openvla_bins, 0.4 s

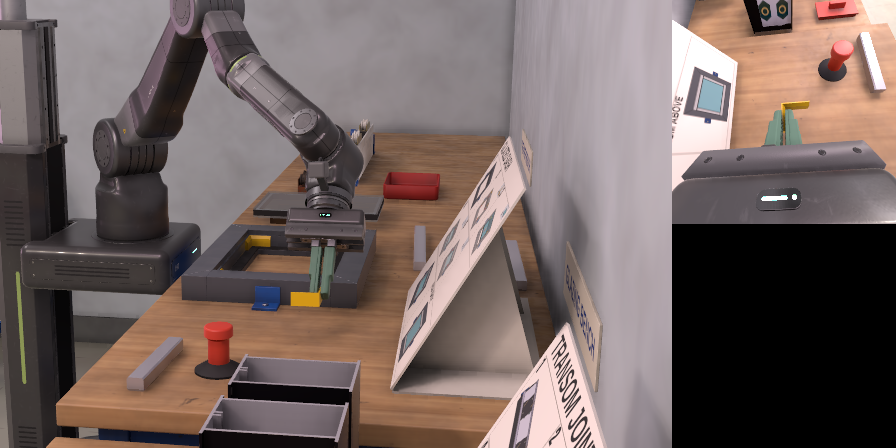R -22 91 1428, -8 86 -51, -99 -3 11, 4. Base. Camera 495, 1 -97 -23

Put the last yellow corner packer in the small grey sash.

129 101 201 128 128 128 1 128 128 128
